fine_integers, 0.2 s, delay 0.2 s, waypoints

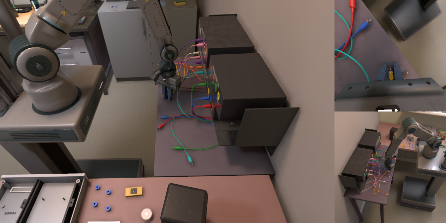R 441 172 813, -5 -9 -99, -84 54 0, 17. Base. Camera 477 -540 1427, -4 71 -70, 100 1 -4
44062,17232,81306,14664,-26752,803,1711,0,0,0

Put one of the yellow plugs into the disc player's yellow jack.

45668,19780,81292,14664,-26755,806,1711,22,0,-4
